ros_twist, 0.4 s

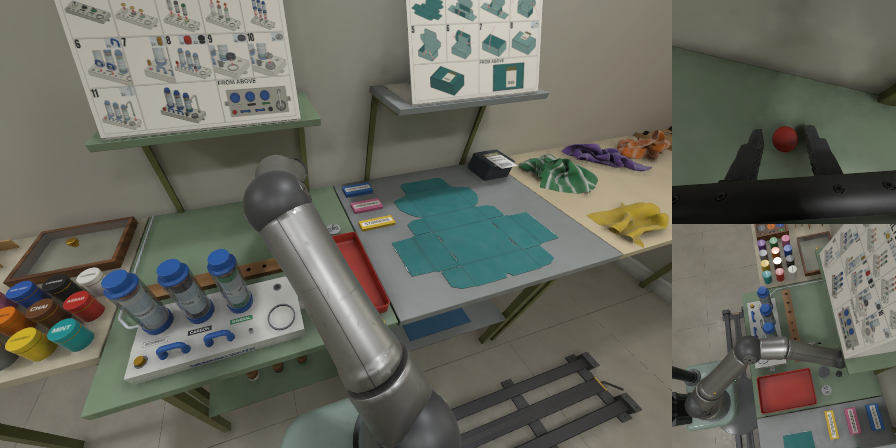R 760 110 25, 51 19 -84, 35 -94 0, 43. Base. Camera 12 127 603, 70 -20 -69, -28 -96 0

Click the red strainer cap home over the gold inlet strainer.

twist: {linear: {x: 0.006, y: 0.000, z: -0.011}, angular: {x: 0.00, y: 0.00, z: 0.00}}
gripper: {position: 0.043}
cmd_vel: {linear: {x: 0.000, y: 0.000}, angular: {z: 0.000}}
